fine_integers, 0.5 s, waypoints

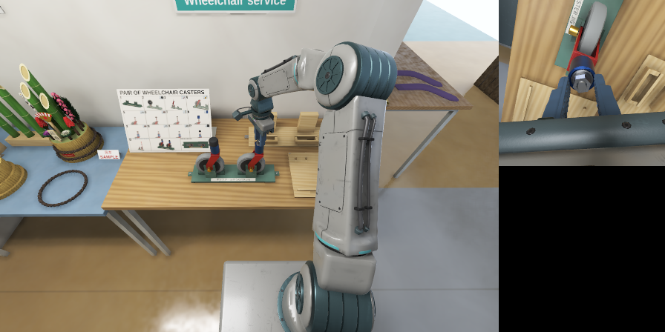R 605 110 212, 0 -1 -100, 89 46 0, 29. Base. Head 0 51. Camera 0 150 799, 63 0 -78, 0 -100 0
60494,10954,21250,16359,26737,-47,2908,0,0,0,2,8902

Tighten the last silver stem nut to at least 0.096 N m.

60507,10877,21266,-720,31373,-52,2908,-1,0,0,0,8902
